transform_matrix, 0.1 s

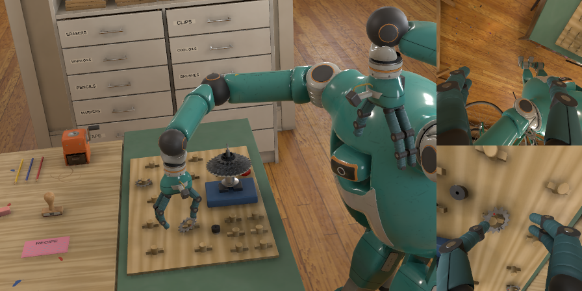R 542 -238 58, 3 0 -100, 100 1 3, 68, tips 0 -43 146, 12 42 147, -12 42 147. L 302 320 470, 0 0 -100, 0 -100 0, 126, tips 0 75 145, 12 -74 147, -12 -74 147. Base. Camera 1024 1226 1092, -34 -81 -47, -90 42 -7
right matrix: -0.015 0.999 0.033 0.542 1.000 0.015 -0.001 -0.238 -0.002 0.033 -0.999 0.058; gripper: 0.068; thumb: 0.000 -0.043 0.146; index: 0.012 0.042 0.147; middle: -0.012 0.042 0.147
left matrix: 1.000 0.000 0.001 0.302 0.000 -1.000 0.001 0.320 0.001 -0.001 -1.000 0.470; gripper: 0.126; thumb: 0.000 0.075 0.145; index: 0.012 -0.074 0.147; middle: -0.012 -0.074 0.147
base: 0.000 0.000 0.000

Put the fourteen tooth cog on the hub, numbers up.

right matrix: -0.009 0.999 0.034 0.543 1.000 0.009 -0.001 -0.239 -0.002 0.034 -0.999 0.053
